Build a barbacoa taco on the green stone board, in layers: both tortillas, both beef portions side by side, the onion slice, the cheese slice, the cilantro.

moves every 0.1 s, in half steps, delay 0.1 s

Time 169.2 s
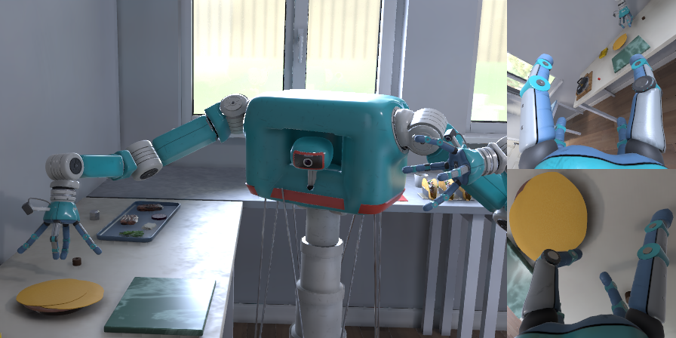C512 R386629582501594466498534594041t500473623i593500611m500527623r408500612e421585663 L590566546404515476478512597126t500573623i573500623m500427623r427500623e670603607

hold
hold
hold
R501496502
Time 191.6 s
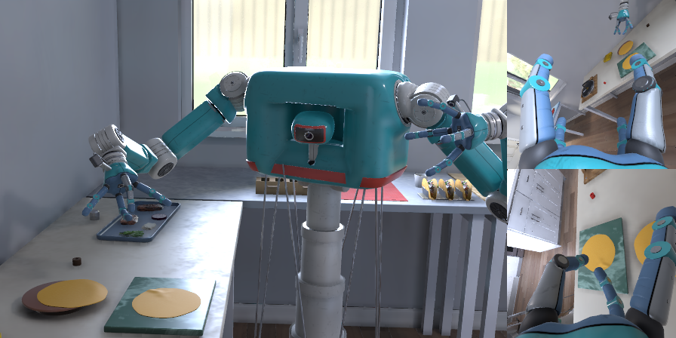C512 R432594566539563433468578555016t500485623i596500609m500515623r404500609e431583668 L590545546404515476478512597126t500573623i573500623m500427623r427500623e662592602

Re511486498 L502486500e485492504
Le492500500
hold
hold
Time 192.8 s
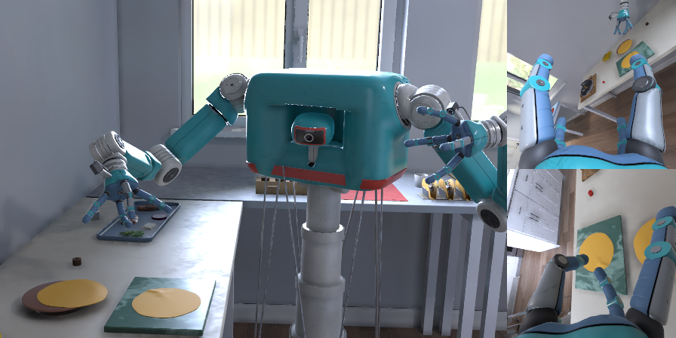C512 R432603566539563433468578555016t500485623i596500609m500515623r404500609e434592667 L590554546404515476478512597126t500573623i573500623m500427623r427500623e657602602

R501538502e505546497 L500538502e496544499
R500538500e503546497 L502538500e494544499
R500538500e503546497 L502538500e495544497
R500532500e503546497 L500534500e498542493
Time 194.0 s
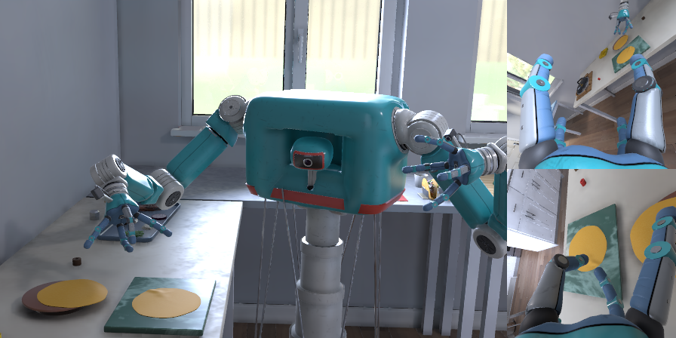C512 R431615566538564433469577556018t500484623i596500609m500516623r404500609e435607665 L590566546404515476478512597126t500573623i573500623m500427623r427500623e656616600

R473514508518522502500t500489500m500512500
R467516508521528505500
R465518510523530506500
R463518509524530504500
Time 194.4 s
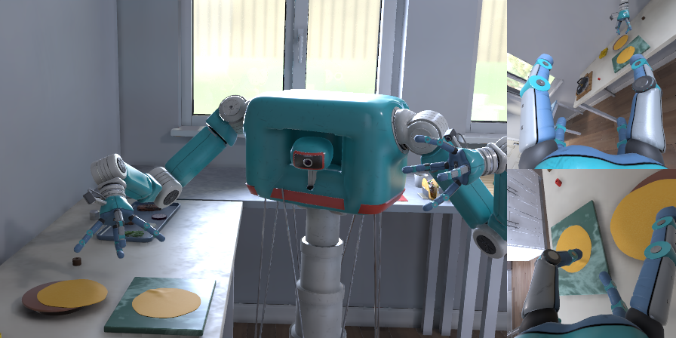C512 R424620568523575438479566572040t500473623i596500609m500527623r404500609e433605665 L590566546404515476478512597126t500573623i573500623m500427623r427500623e656616600

R461522509524530504500
R463522509526530504500
R463520509526530504500
R463520509524530504500e501490478
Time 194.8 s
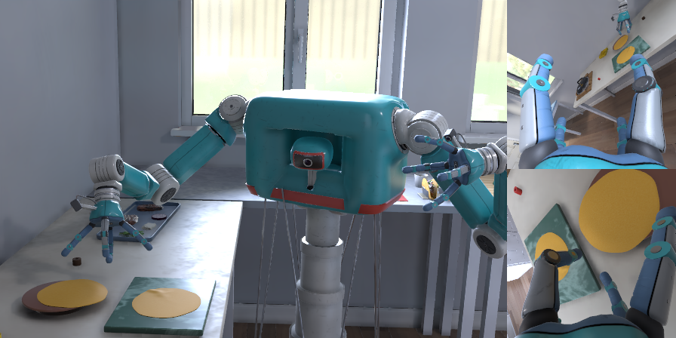C512 R416625570508586449495551586041t500473623i596500609m500528623r404500609e432602662 L590566546404515476478512597126t500573623i573500623m500427623r427500623e656616600

R463518509523530506500e511496472
R467518508521528505500e516498467
R474514506517522504500e513498470
R482510506514516501500e510498478
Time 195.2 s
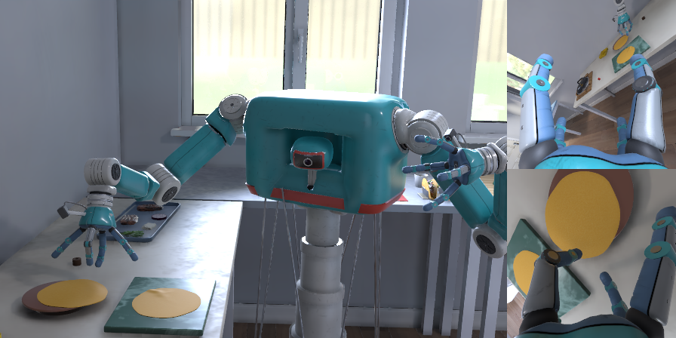C512 R408629572496593463512537592041t500473623i596500609m500528623r404500609e434601656 L590566546404515476478512597126t500573623i573500623m500427623r427500623e656615600

R491504504
hold
hold
hold
R496514501e511510497
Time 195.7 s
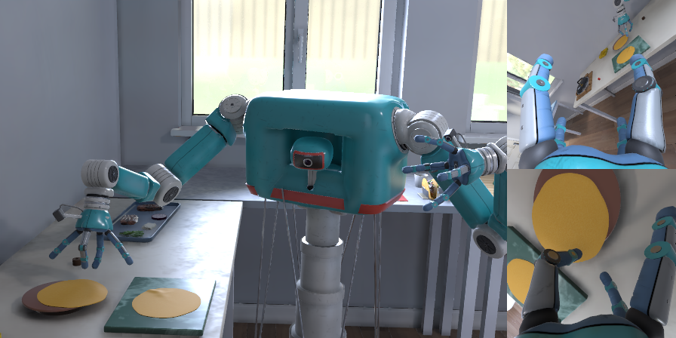C512 R407630572495594466515535593041t500473623i596500609m500528623r404500609e435601655 L590566546404515476478512597126t500573623i573500623m500427623r427500623e656616600

R491532502e522518493
R493538504502500500500e524520494
R493532502501500502500e522518493
R498526501e517512496
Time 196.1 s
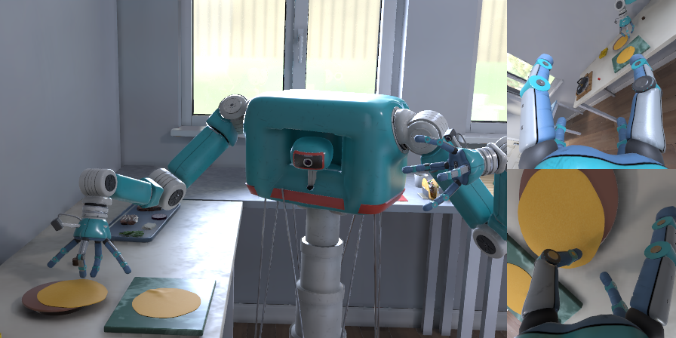C512 R405637573494594466515534593041t500473623i596500609m500528623r404500609e439605653 L590566546404515476478512597126t500573623i573500623m500427623r427500623e656616600

R500518502
hold
hold
hold
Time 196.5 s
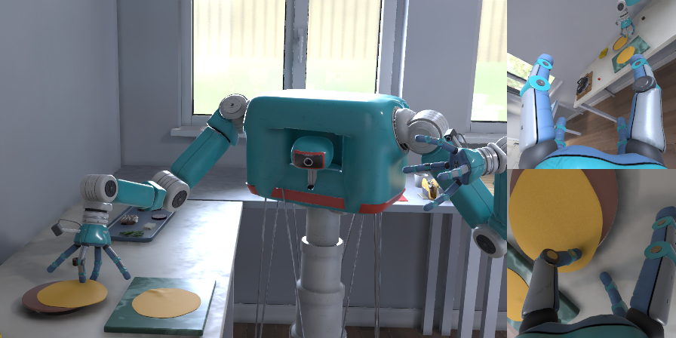C512 R405639573494594465514535593041t500473623i596500609m500528623r404500609e441605653 L590566546404515476478512597126t500573623i573500623m500427623r427500623e656615600

R503504515e509512506
R504502526t500500501e516522510
R503502521e513516507
Rt500503500
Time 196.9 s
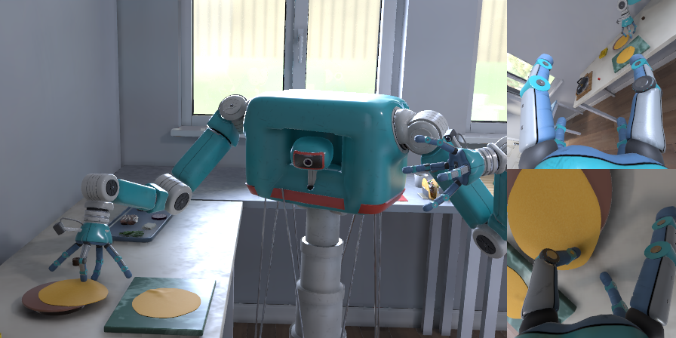C512 R405639576494594465514535592044t500470624i596500609m500528623r404500609e443608655 L590566546404515476478512597126t500573623i573500623m500427623r427500623e656616600

hold
Rt500504499
Rt500504499
Rt500504499
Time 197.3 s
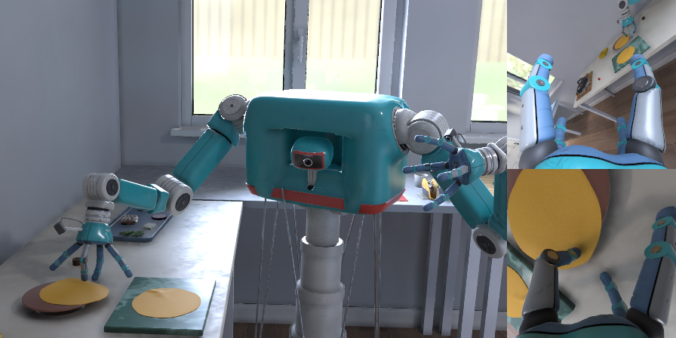C512 R405640576494594466514535593041t500473623i596500609m500528623r404500609e443609655 L590566546404515476478512597126t500573623i573500623m500427623r427500623e656616600

Rt500501500
Rt500499500
Rt500498500
hold
hold
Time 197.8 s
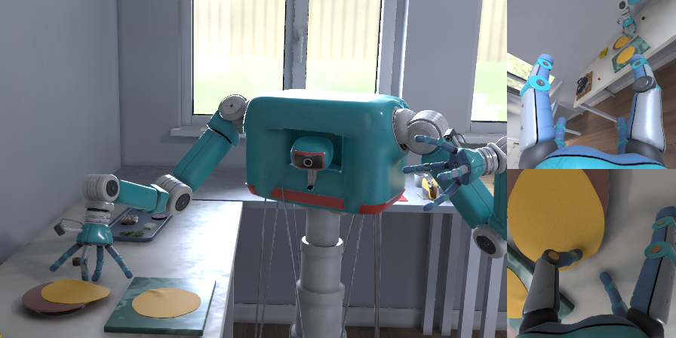C512 R405640576494594466515534593041t500473623i596500609m500528623r404500609e443608655 L590566546404515476478512597126t500573623i573500623m500427623r427500623e656615600

hold
R500492500494500501500t500504500m500495500
R500486502487500501500
R499490504483500504500t500504500m500495500e519524517
R499498504478500505500t500504500m500495500e531532516
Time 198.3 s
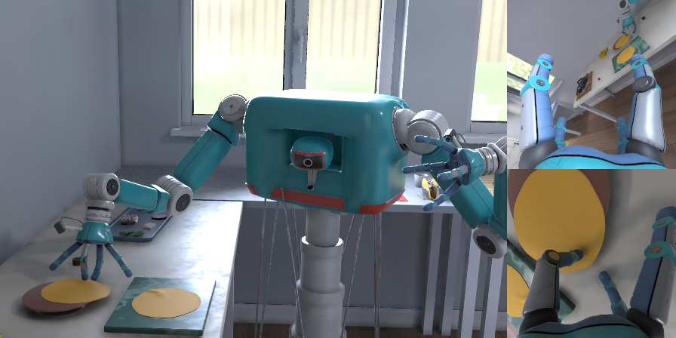C512 R405638576493592461514540591034t500476623i596500609m500524623r404500609e444611657 L590566546404515476478512597126t500573623i573500623m500427623r427500623e656616600

R501502502477500503500t500504500m500495500
R500502502477500503500t500502500m500496499
R497502503476500505500t500504498i496500503m500492497r503500503
R499502504474502504500t500501500i501500500m500497499r499500500
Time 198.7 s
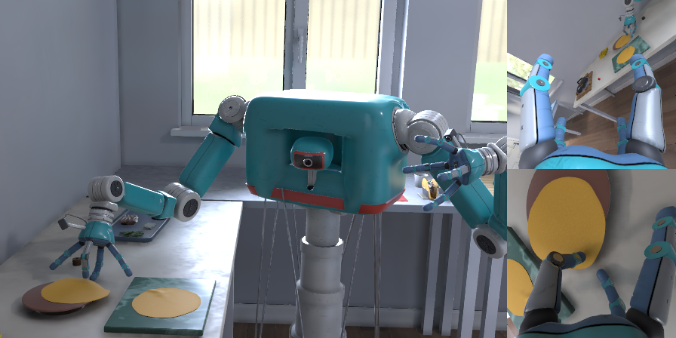C512 R405639576491583446513555582025t500480623i596500609m500519623r404500609e450617662 L590566546404515476478512597126t500573623i573500623m500427623r427500623e656616600

R501502502474500504500t500504499i497500502m500494498r503500502
R500502502476500505500i496500503r503500503
R500500502481500504500t500499500i502500499m500501500r499500499
R500502500485500503500t500498501m500505502
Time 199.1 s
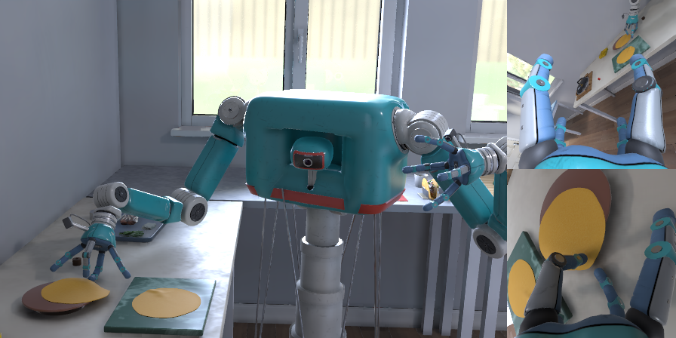C512 R404639576489572432511569571016t500484622i592500612m500513621r408500612e454621667 L590566546404515476478512597126t500573623i573500623m500427623r427500623e656616600

R498500489491500502500
R496498481
R496498474r499500499
R497500477t500503500m500500501
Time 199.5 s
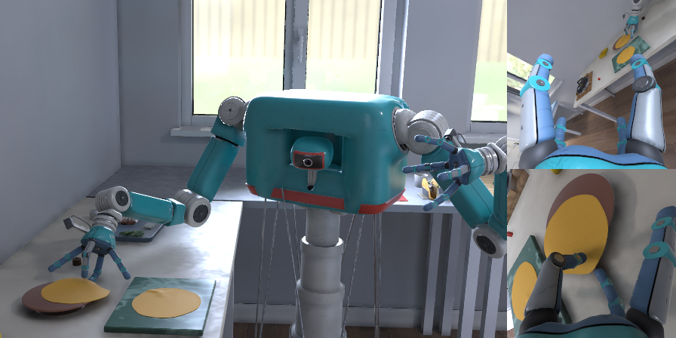C512 R404639573488568428510573567022t500481623i596500609m500517622r404500609e455621665 L590566546404515476478512597126t500573623i573500623m500427623r427500623e656616600

R499498487t500503499i499500501m500497499r501500501
R500496498t500504498i496500503m500495498r505500504
R499494504t500504499i495500504m500494498
Rt500503499i495500504r505500504
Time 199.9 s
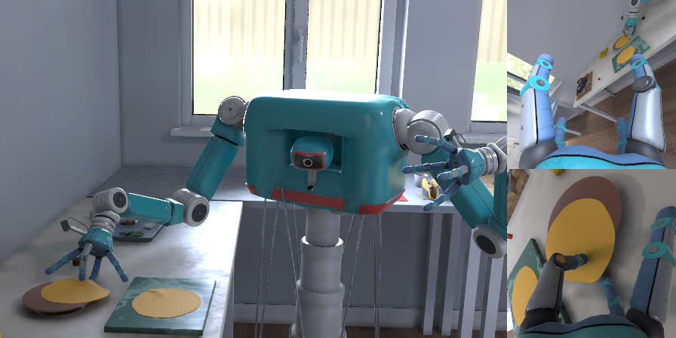C512 R404639571488568428510573568015t500485622i594500611m500513621r407500611e454620664 L590566546404515476478512597126t500573623i573500623m500427623r427500623e656616600

R501496504t500500502i503500497m500501502r496500497
R501496502t500499501i504500497m500501501
Rt500502499i500500501m500497499r500500499
Rt500504500i502500498m500497501r498500498
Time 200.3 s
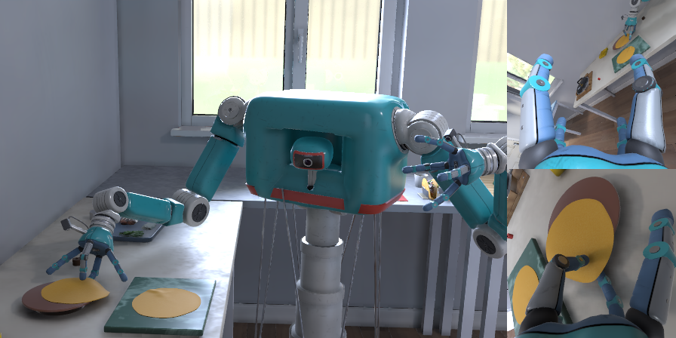C512 R404639571488568428511573568013t500486623i595500610m500512622r405500610e454620664 L590566546404515476478512597126t500573623i573500623m500427623r427500623e656616600

Rt500503501
Rt500502502m500498502
Rt500504501m500496501
Rt500505500m500495500
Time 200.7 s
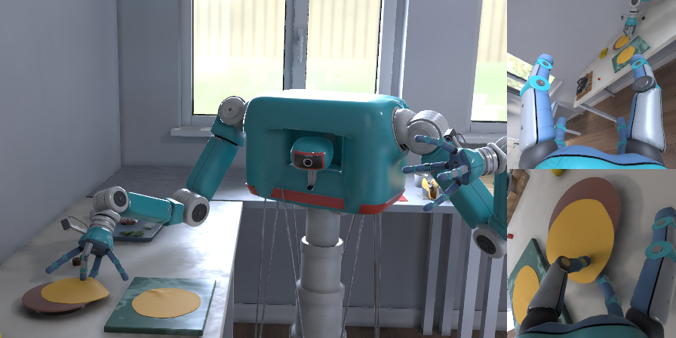C512 R404639571488568428510573567006t500490623i596500609m500509623r404500609e454620664 L590566546404515476478512597126t500573623i573500623m500427623r427500623e656616600

Rt500506500m500494500
Rt500507499m500492501
Rt500502499m500492501
Rt500506497m500491498
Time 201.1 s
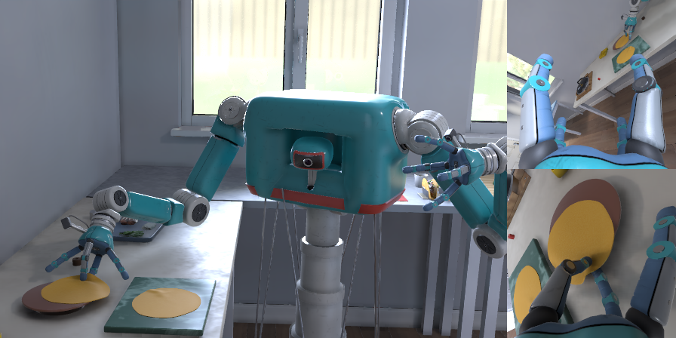C512 R404638571488568428510573567000t500492625i596500608m500506626r404500608e454620664 L590566546404515476478512597126t500573623i573500623m500427623r427500623e656616600

Rt500509495i498500502m500488493r504500503
R500498500i497500503r505500504
R500482500i495500504r505500504
R499458498i495500504r505500504
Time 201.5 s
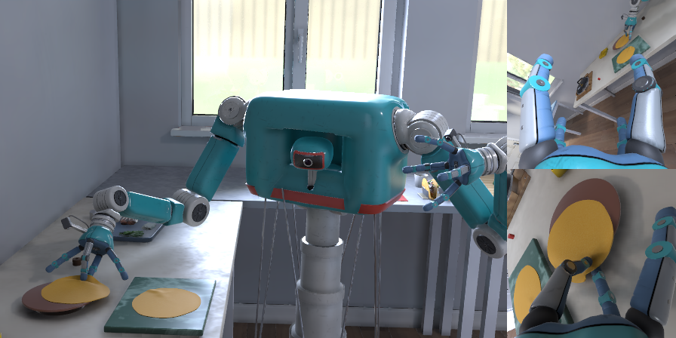C512 R404638571488568428511573568000t500493624i594500610m500506627r407500611e454620664 L590566546404515476478512597126t500573623i573500623m500427623r427500623e656616600

R498430491i495500504r505500504
R498412483i495500504r505500504
R497404479i494500504r506500504e469466468
R497404477e465462465
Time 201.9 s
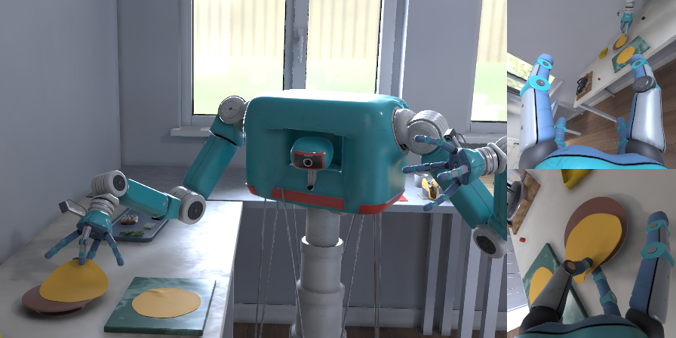C512 R403623569488568428511573567000t500494624i588500615m500506627r412500615e449615658 L590566546404515476478512597126t500573623i573500623m500427623r427500623e656615600

R495404476i496500502e478460454
R497410479i497500502r502500501e491462444
R500428482
R499452487
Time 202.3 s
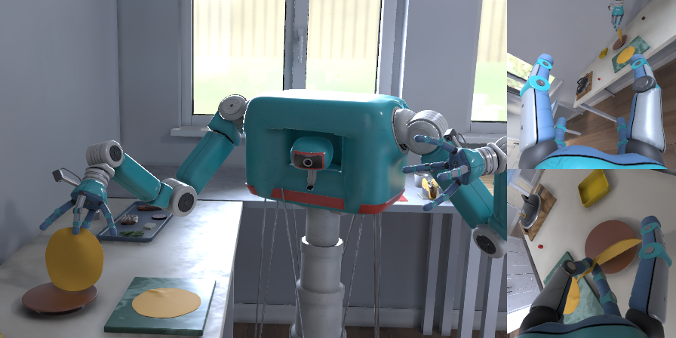C512 R403604564488568428510573568000t500494624i584500618m500506627r417500618e446607648 L590566546404515476478512597126t500573623i573500623m500427623r427500623e656616600

R499472496
R500490500
hold
hold
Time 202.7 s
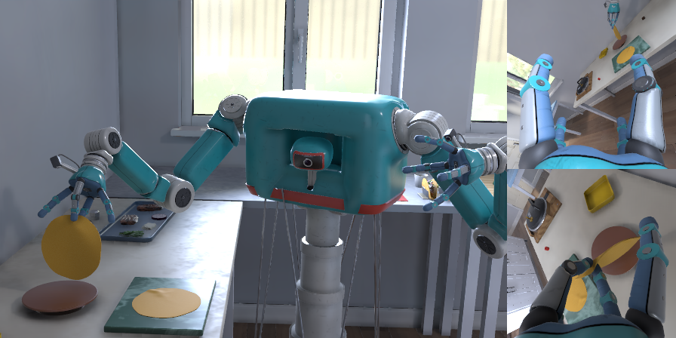C512 R402599563488568428510573568000t500494624i583500618m500506627r417500618e445605647 L590566546404515476478512597126t500573623i573500623m500427623r427500623e656616600

hold
hold
hold
hold
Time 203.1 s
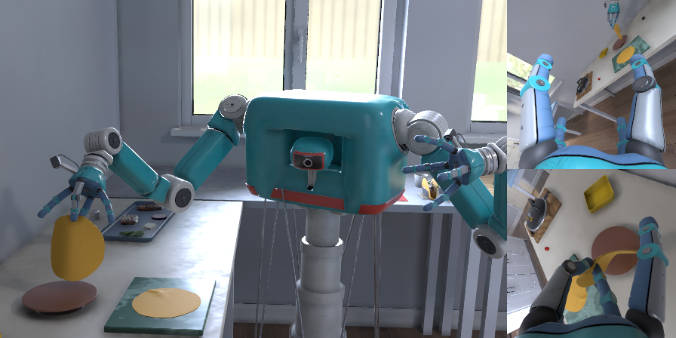C512 R402599563488568428510573568000t500494624i583500618m500506627r417500618e445605647 L590566546404515476478512597126t500573623i573500623m500427623r427500623e656616600

hold
hold
hold
hold
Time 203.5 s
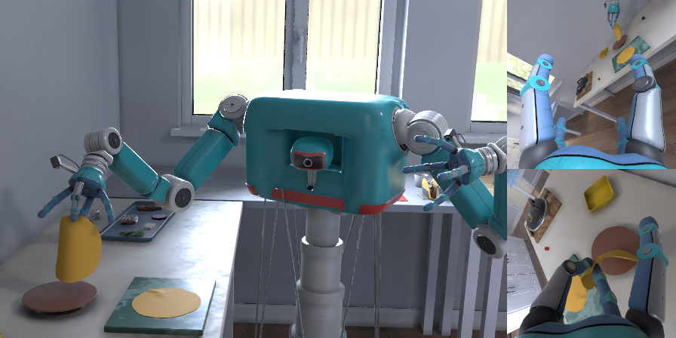C512 R402599563488568428510573568000t500494624i583500618m500506627r417500618e445605647 L590566546404515476478512597126t500573623i573500623m500427623r427500623e656616600

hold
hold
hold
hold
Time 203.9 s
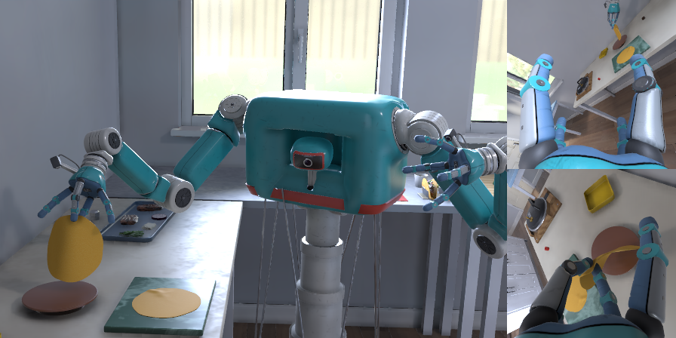C512 R402599563488568428510573568000t500494624i583500618m500506627r417500618e445605647 L590566546404515476478512597126t500573623i573500623m500427623r427500623e656616600

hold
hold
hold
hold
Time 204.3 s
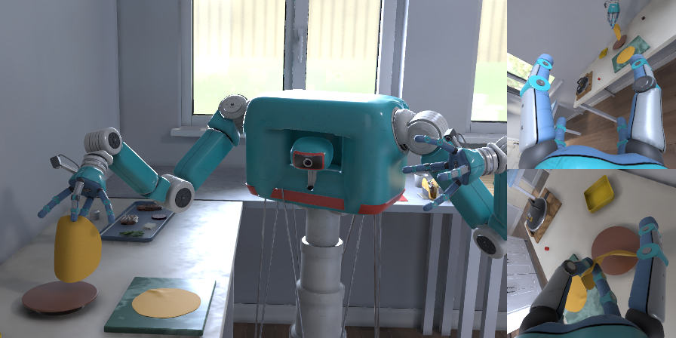C512 R402599563488568428510573568000t500494624i583500618m500506627r417500618e445605647 L590566546404515476478512597126t500573623i573500623m500427623r427500623e656616600

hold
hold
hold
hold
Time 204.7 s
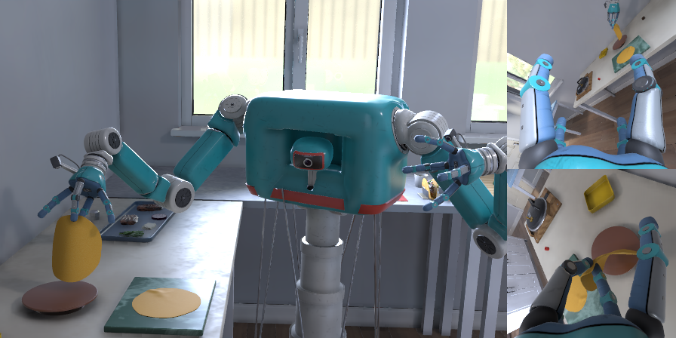C512 R402599563488568428510573568000t500494624i583500618m500506627r417500618e445605647 L590566546404515476478512597126t500573623i573500623m500427623r427500623e656616600

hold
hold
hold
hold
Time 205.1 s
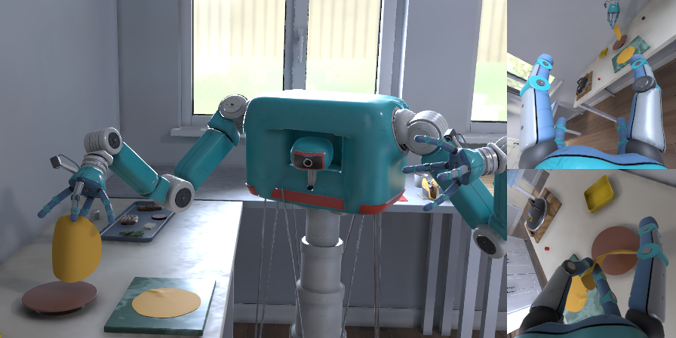C512 R402599563488568428510573568000t500494624i583500618m500506627r417500618e445605647 L590566546404515476478512597126t500573623i573500623m500427623r427500623e656616600

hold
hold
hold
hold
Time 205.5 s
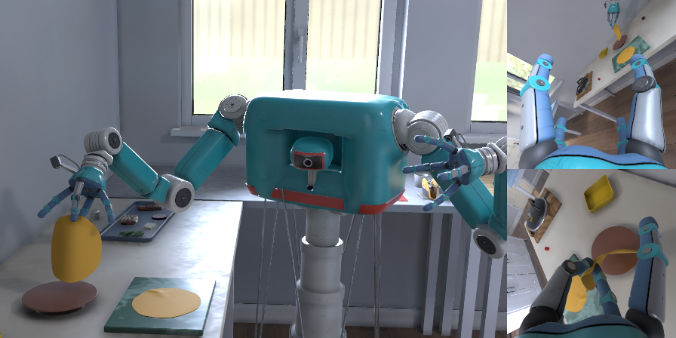C512 R402599563488568428510573568000t500494624i583500618m500506627r417500618e445605647 L590566546404515476478512597126t500573623i573500623m500427623r427500623e656616600

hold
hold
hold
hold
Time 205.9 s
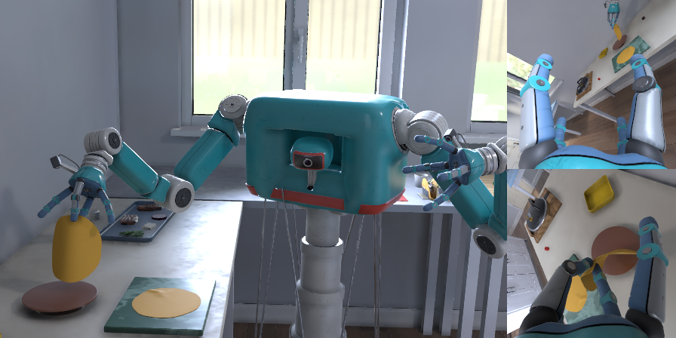C512 R402599563488568428510573568000t500494624i583500618m500506627r417500618e445605647 L590566546404515476478512597126t500573623i573500623m500427623r427500623e656616600

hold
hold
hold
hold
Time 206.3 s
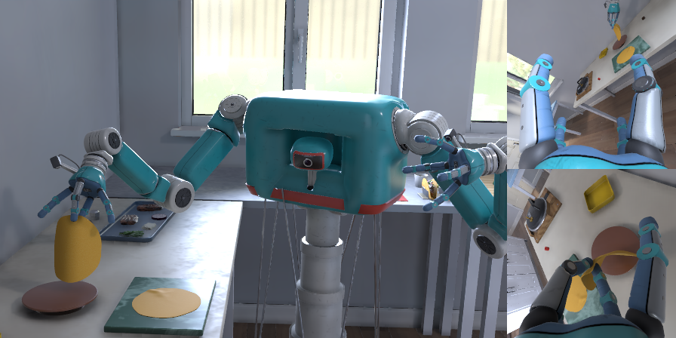C512 R402599563488568428510573568000t500494624i583500618m500506627r417500618e445605647 L590566546404515476478512597126t500573623i573500623m500427623r427500623e656616600

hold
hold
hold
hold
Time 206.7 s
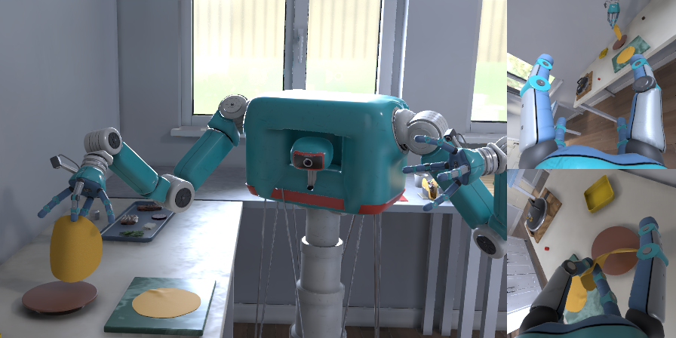C512 R402599563488568428510573568000t500494624i583500618m500506627r417500618e445605647 L590566546404515476478512597126t500573623i573500623m500427623r427500623e656616600

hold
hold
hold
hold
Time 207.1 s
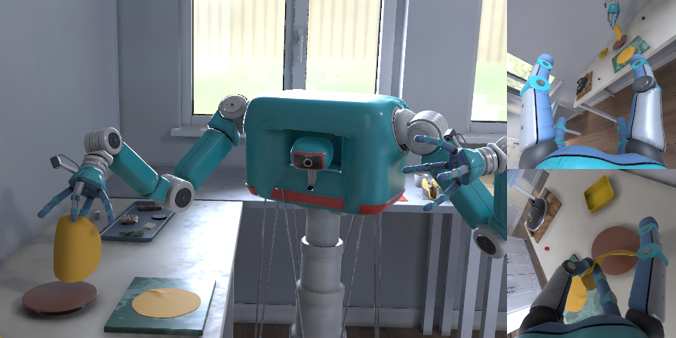C512 R402599563488568428510573568000t500494624i583500618m500506627r417500618e445605647 L590566546404515476478512597126t500573623i573500623m500427623r427500623e656616600

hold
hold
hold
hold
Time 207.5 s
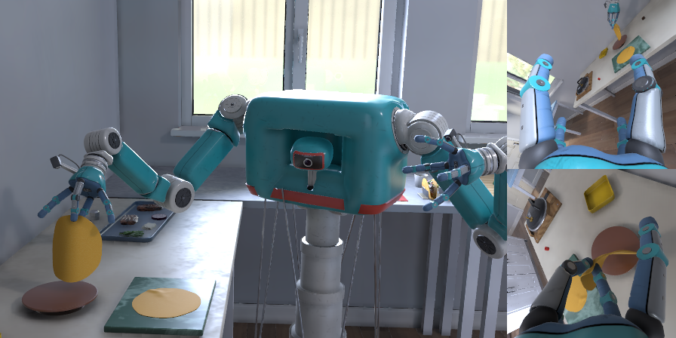C512 R402599563488568428510573568000t500494624i583500618m500506627r417500618e445605647 L590566546404515476478512597126t500573623i573500623m500427623r427500623e656616600

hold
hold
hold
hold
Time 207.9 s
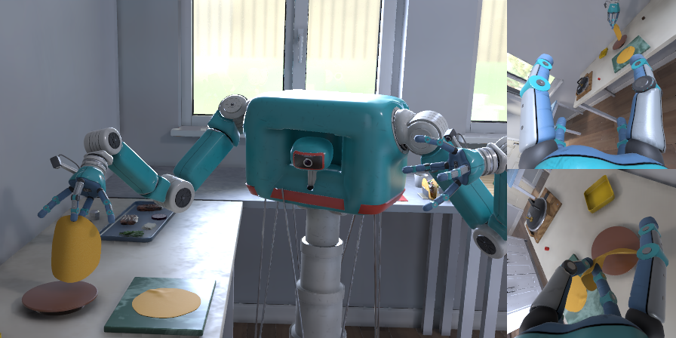C512 R402599563488568428510573568000t500494624i583500618m500506627r417500618e445605647 L590566546404515476478512597126t500573623i573500623m500427623r427500623e656616600

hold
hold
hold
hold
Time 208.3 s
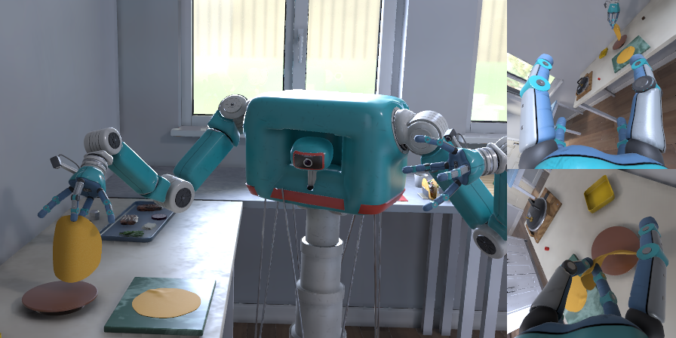C512 R402599563488568428510573568000t500494624i583500618m500506627r417500618e445605647 L590566546404515476478512597126t500573623i573500623m500427623r427500623e656616600

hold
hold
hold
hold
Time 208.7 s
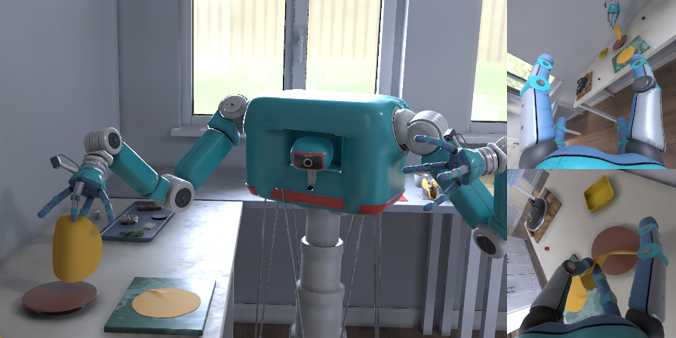C512 R402599563488568428510573568000t500494624i583500618m500506627r417500618e445605647 L590566546404515476478512597126t500573623i573500623m500427623r427500623e656616600

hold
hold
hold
R521498491498494500500
R545500476498488500500
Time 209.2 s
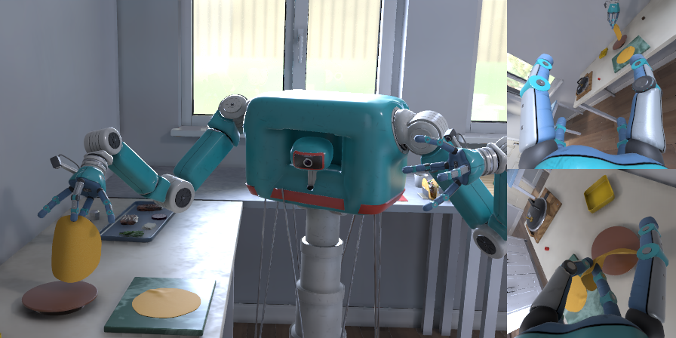C512 R403599562488568428510573568000t500494624i583500618m500506627r417500618e445605647 L590566546404515476478512597126t500573623i573500623m500427623r427500623e656616600

R569502463498482500500
R583502454498478500500
R590502450496476499500
R593502448496476499500
